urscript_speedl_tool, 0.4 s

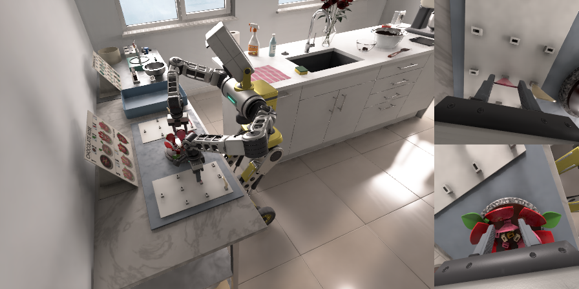R -248 793 1051, 2 100 5, 100 -2 7, 49. L -139 816 739, 0 100 0, -38 0 93, 50. Base. Camera 895, -3 65 76, 100 5 0

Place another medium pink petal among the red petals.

speedl(in_tool([0.000, 0.000, 0.000, 0.00, 0.00, 0.00]), a=5) # right
rq_move(151) # right
speedl(in_tool([0.000, 0.000, -0.021, 0.00, 0.00, 0.00]), a=5) # left
rq_move(149) # left
set_base([0.000, 0.000, 0.000])
